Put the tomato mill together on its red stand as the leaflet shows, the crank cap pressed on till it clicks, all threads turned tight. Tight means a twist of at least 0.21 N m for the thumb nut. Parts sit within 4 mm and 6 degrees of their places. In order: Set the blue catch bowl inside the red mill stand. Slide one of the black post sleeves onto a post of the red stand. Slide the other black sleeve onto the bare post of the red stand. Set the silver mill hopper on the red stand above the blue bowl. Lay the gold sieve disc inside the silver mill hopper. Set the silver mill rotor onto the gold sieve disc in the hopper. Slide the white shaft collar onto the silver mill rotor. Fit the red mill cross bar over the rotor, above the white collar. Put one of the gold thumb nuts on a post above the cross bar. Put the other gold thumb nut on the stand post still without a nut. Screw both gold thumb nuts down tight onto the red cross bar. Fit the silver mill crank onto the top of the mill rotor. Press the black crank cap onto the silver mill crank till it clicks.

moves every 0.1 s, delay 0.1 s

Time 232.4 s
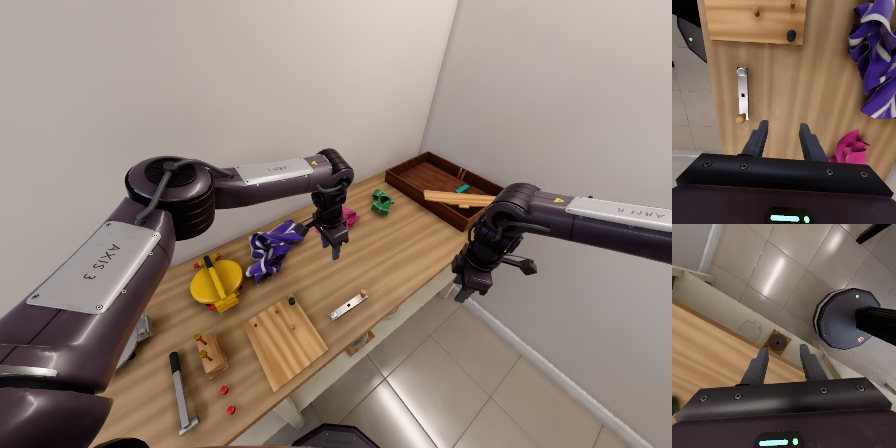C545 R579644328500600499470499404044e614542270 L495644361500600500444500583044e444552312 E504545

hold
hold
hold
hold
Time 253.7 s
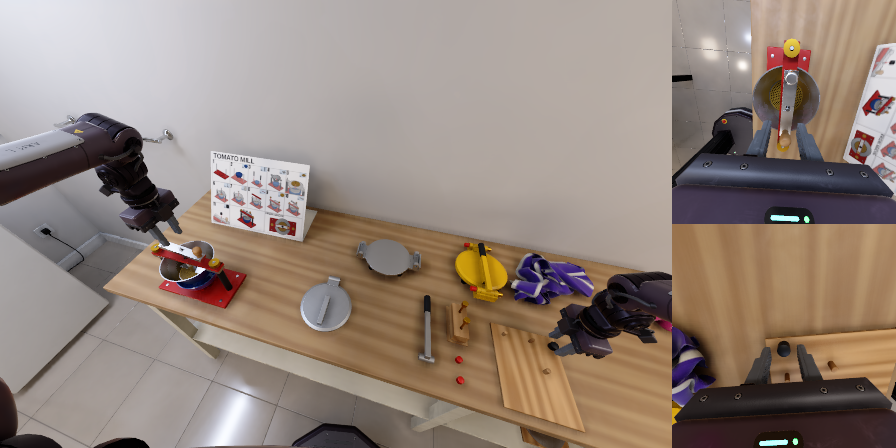C545 R652679306500600500471500404036e625562252 L387624360500600500529500596036e389539287 E504545

R500506499
hold
hold
hold
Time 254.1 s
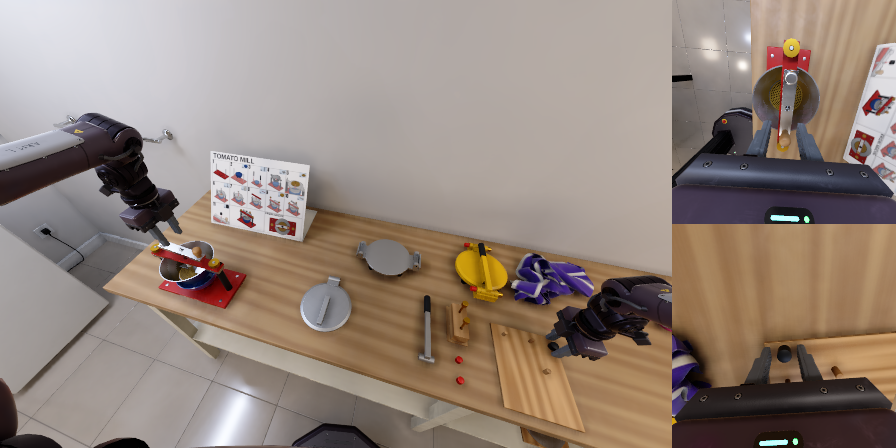C545 R652681306500600500472500404036e625563253 L387624360500600500529500596036e389539287 E504545

hold
R499499499500500500464
hold
hold
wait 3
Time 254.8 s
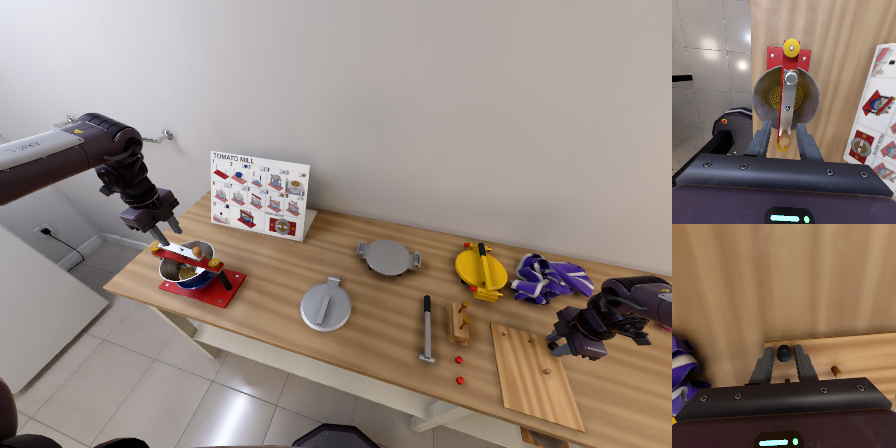C545 R652681306500600500472500404019e625563253 L387624360500600500529500596036e389539287 E504545

hold
hold
R497494500
R493485501501500499500
R484476504502500499500
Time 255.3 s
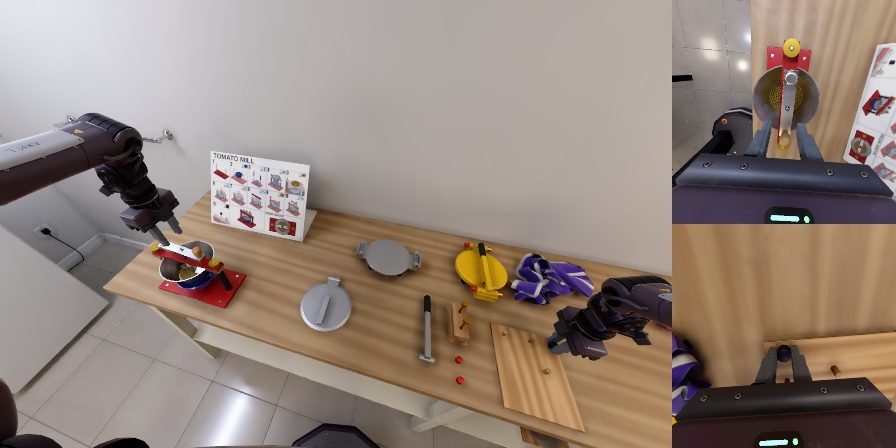C545 R651679306500600500472500404019e626561251 L387624360500600500529500596036e388539287 E504545

R472470508502500500500
R465466511502500500500
R462464511503500499500
R460465513503499499500
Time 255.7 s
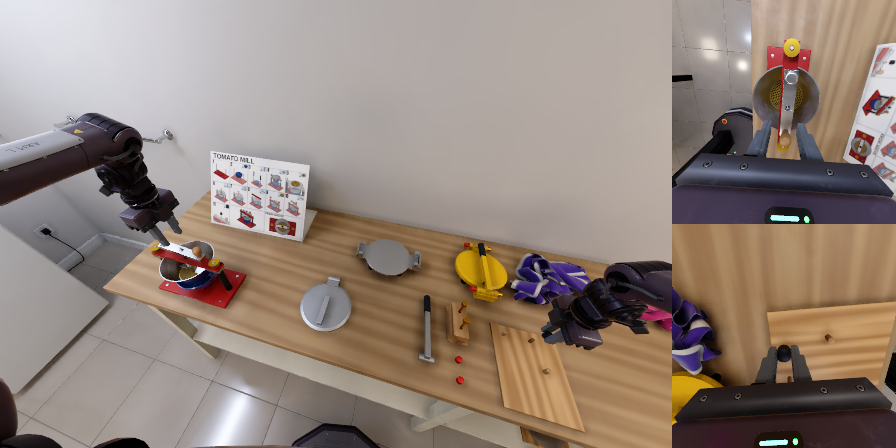C545 R639666310501600504472504404019e628556244 L387624360500600500529500596036e389539287 E504545

R458468513503499500500
R456472514503500500500
R453477515503500499500
R451483515504499499500
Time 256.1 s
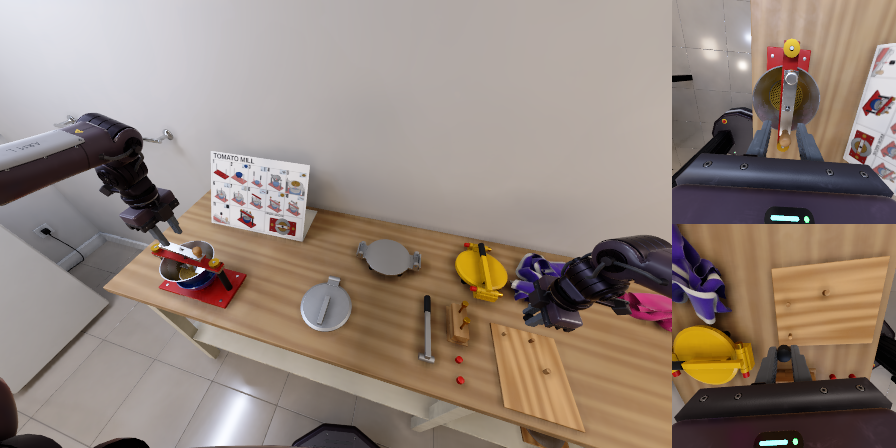C545 R620653317503600509472509404019e628554243 L387624360500600500529500596036e389539287 E504545

R450488516504499499500e494495522
R449492516504500499500e492494528 Le504498504
R448494516504500499500e489495531
R449494516504499500500
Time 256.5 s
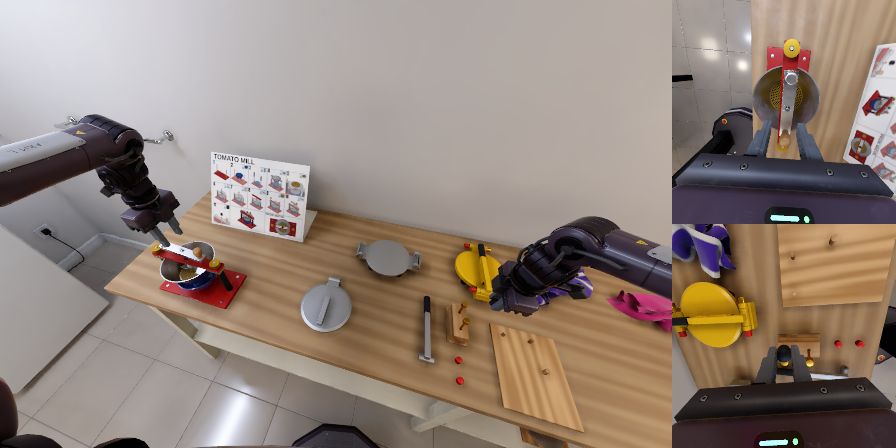C545 R598648324505599515473516405019e625553254 L387625360500600500529500596036e389539287 E504545

R449493516504499500500
R450494515504500499500
R449494515504499499500
R451494516504499499500e474497537
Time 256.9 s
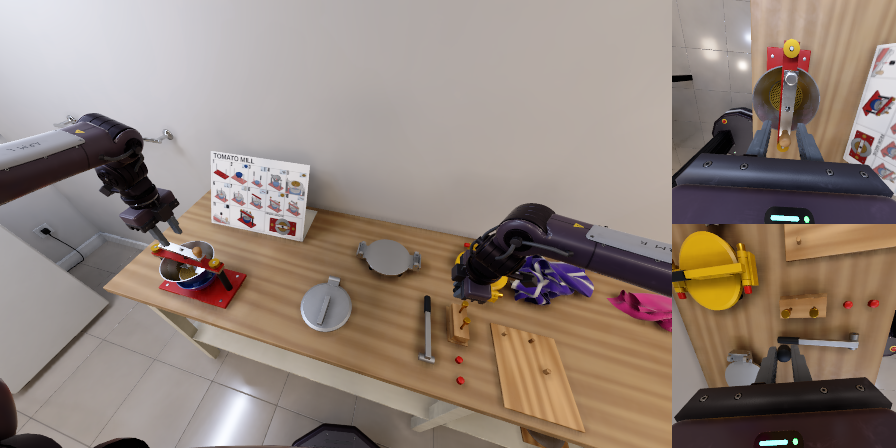C545 R576646332506598521474522406019e618552269 L387624360500600500529500596036e389538287 E504545

R456494514504500499500e473497535
R464495511504500500500e477498527
R475496507
R486497504
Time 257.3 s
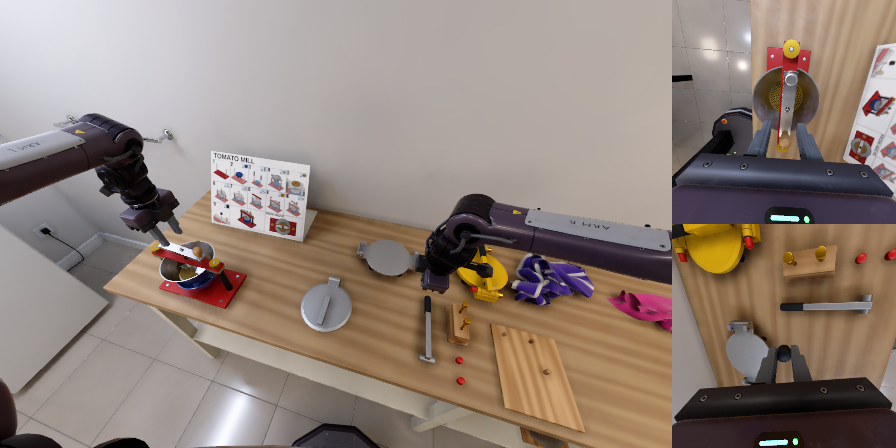C545 R558644338507596526475527407019e609551280 L387625359500600500529500596036e389538286 E504545

R495498500501500500500
R501499499
hold
R501500499
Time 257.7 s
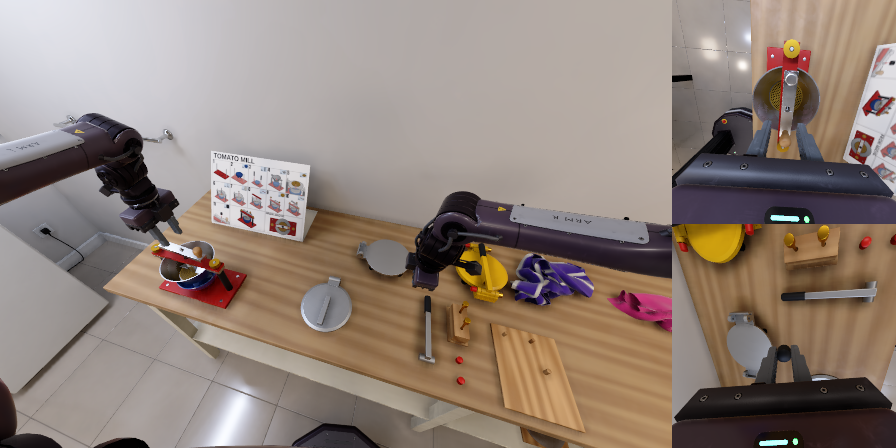C545 R555643339507596527475528407019e608551281 L387624359500600500529500596036e389538286 E504545

hold
hold
R502500499
hold
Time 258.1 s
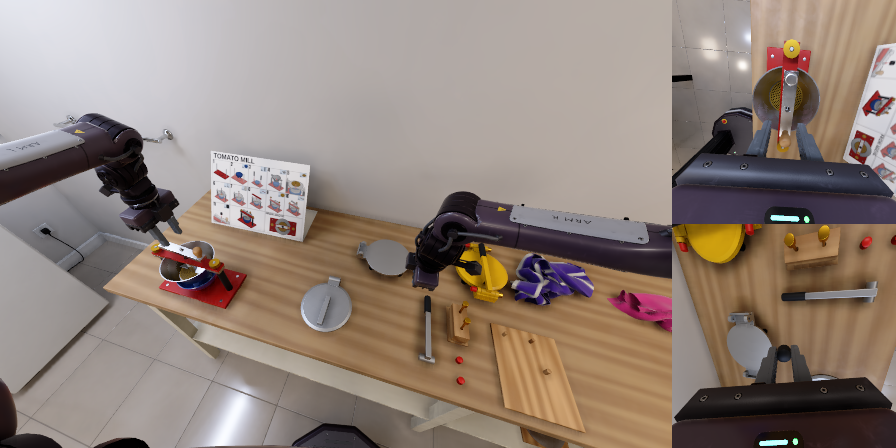C545 R555643339507596527475528407019e608551281 L387625359500600500529500596036e389538286 E504545

hold
hold
hold
B501502503
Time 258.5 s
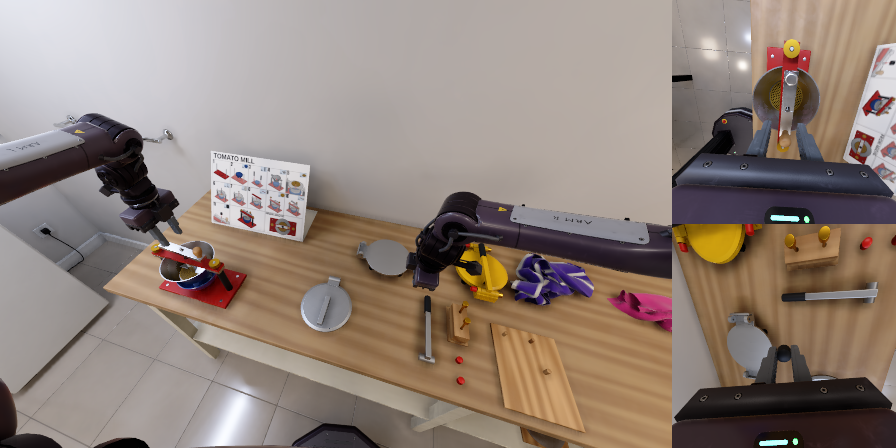C545 R555643339507596527475528407019e608551281 L387625359500600500529500596036e389538286 E504545

B505510512
B510520525
B514531538
R493499502 B517540549
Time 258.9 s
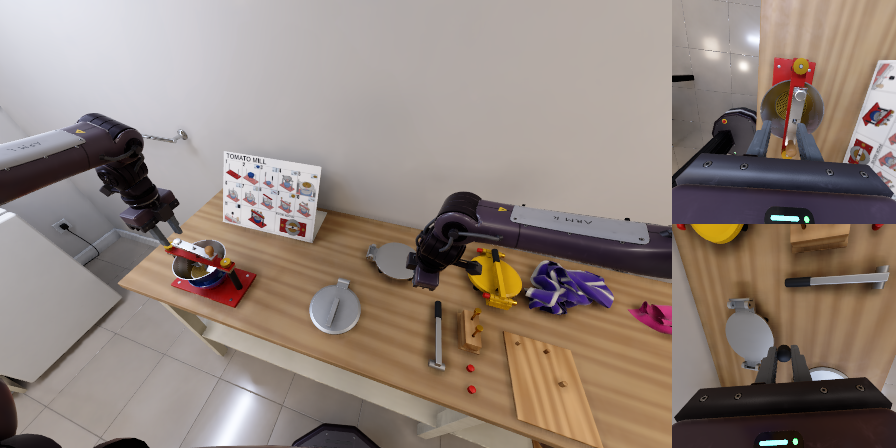C545 R554644340506596527475528407019e605551282 L386624360499600500529500596036e386538288 E504545

B520548557
B522553563
B523555566
B522554566
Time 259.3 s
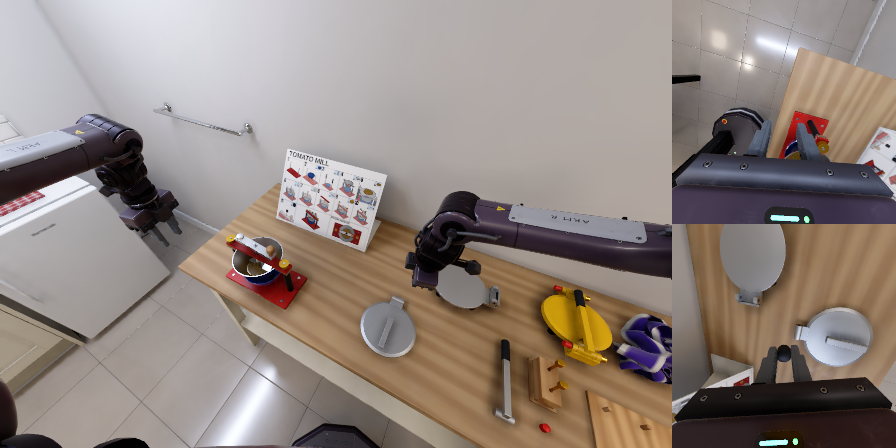C545 R555643339507596527475528407019e608551280 L387625359500600500529500596036e389538285 E504545

B521552564
B520548559
B518541551
B514532540
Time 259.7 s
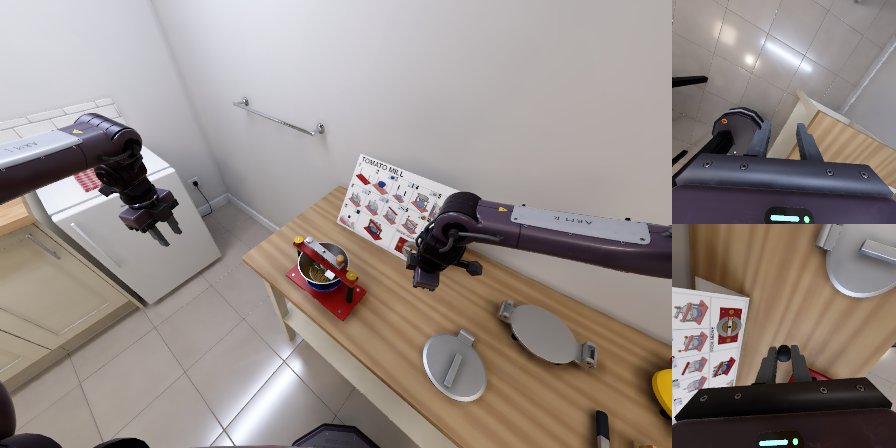C545 R556643339507596527475528407019e610551280 L388625359501600500529500596036e390538285 E504545

B510523528
B506513516
hold
hold
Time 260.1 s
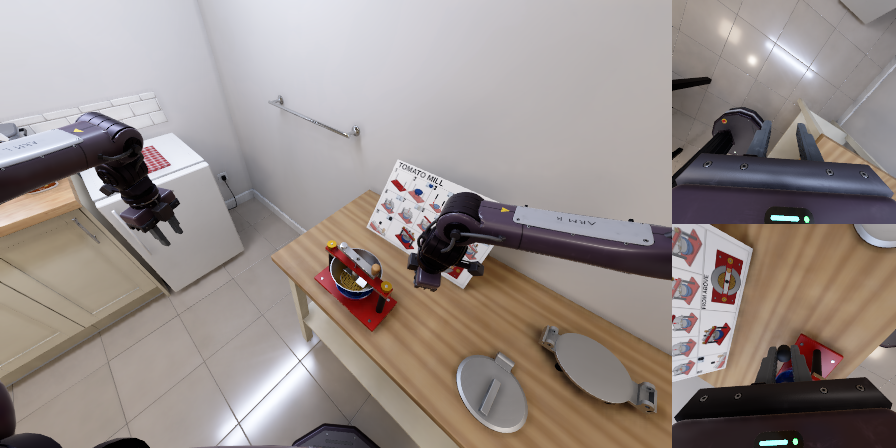C545 R557643339507596527475528407019e611551279 L389625359501600500530500596036e391538285 E504545

hold
hold
hold
hold
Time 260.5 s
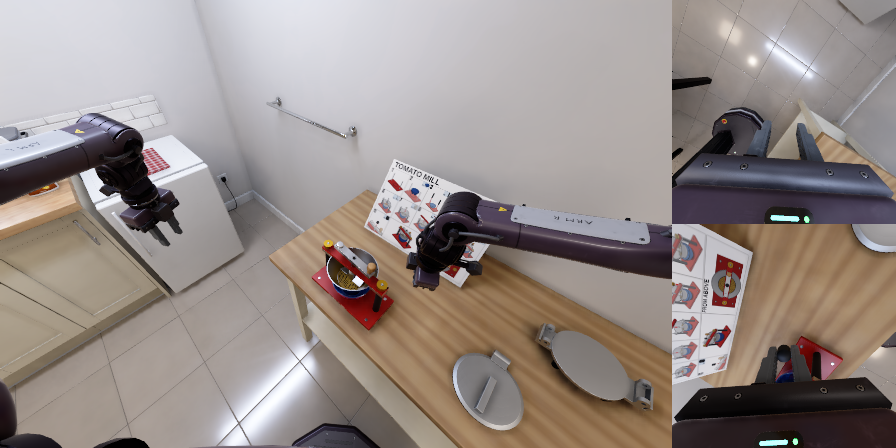C545 R555643339507596527475528407019e607551281 L387624360500600500529500596036e389538287 E504545

hold
hold
hold
hold
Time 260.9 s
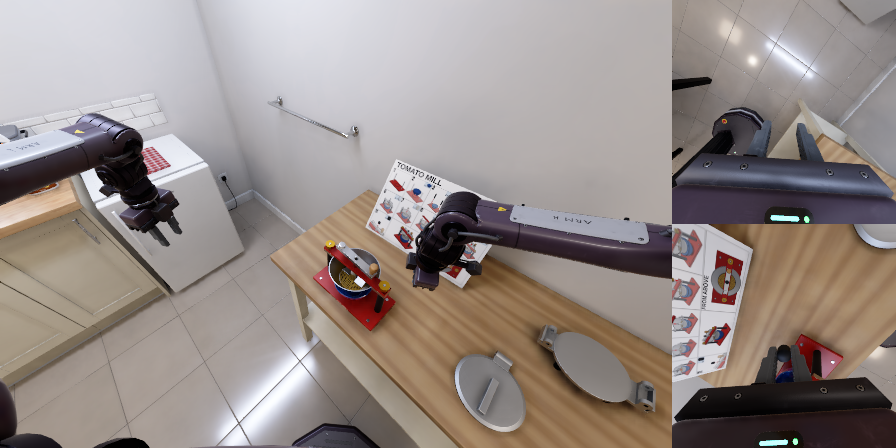C545 R556643339507596527475528407019e608551281 L387625359500600500529500596036e389538286 E504545

R496489500
R489478502
R481468505
R474463507e478473515
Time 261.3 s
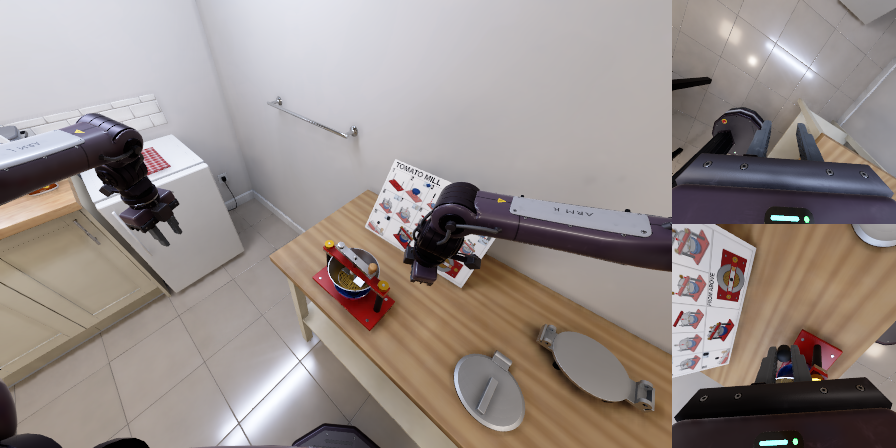C545 R551635341507596527475528407019e605548283 L387625359500600500529500596036e389538286 E504545

R464467509e464464521
R457476512e457473523
R453490513e455491524
R451501514e454502523
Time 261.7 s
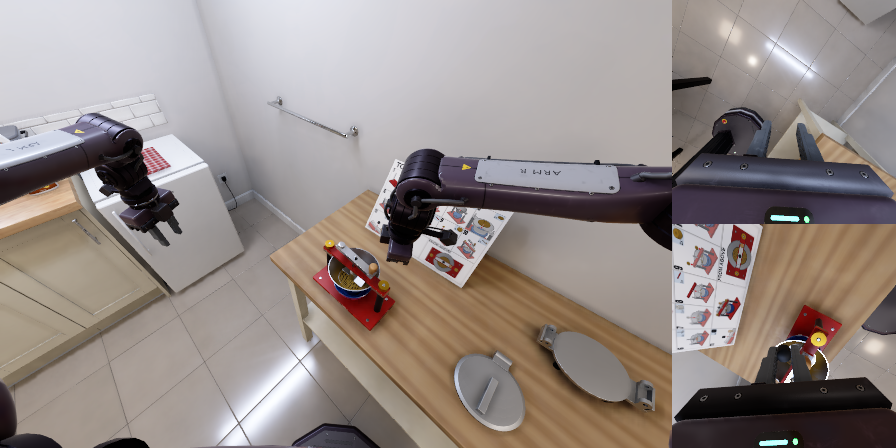C545 R533625347507596527475528407019e589537293 L387624359500600500529500596036e389538287 E504545

R456512512e455508520
R463518510
R475517506
R486512503
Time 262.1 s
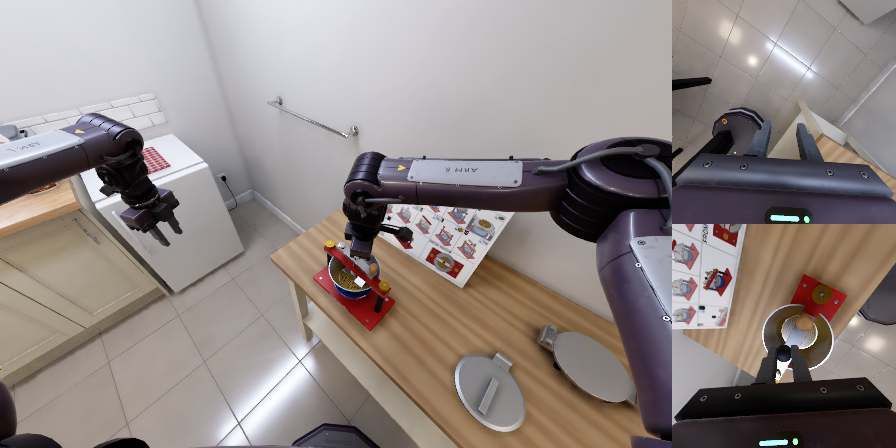C545 R516631351507596527475528407019e573541299 L388625359500600500530500596036e390538286 E504545

R494506500
R500502499
L501499498
hold
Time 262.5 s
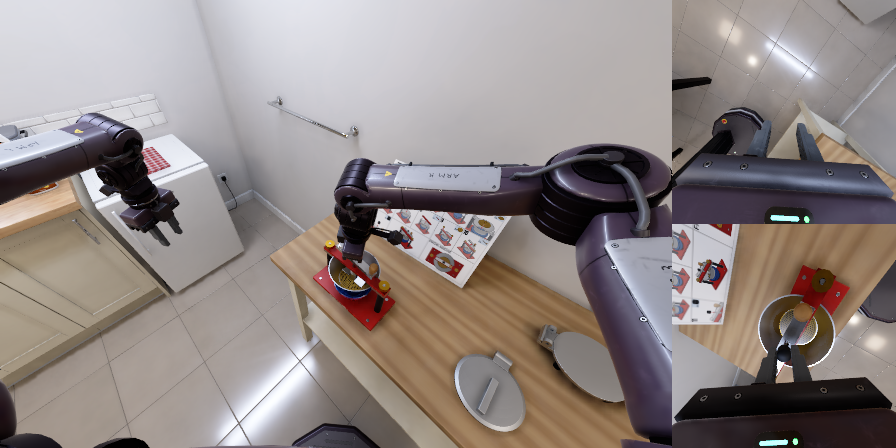C545 R514633352507596527475528407019e571542300 L387624359500600500529500596036e389538286 E504545

hold
R501501499499500500500
R501503499
R501504498500500501500
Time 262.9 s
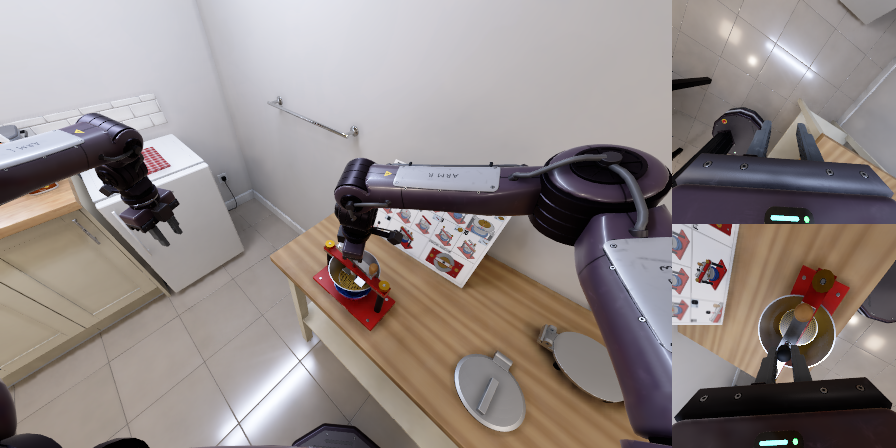C545 R514634352507596526475527407019e571543300 L387625359500600500529500596036e389538286 E504545

R501504498
R502503499
R501502499
R501501500
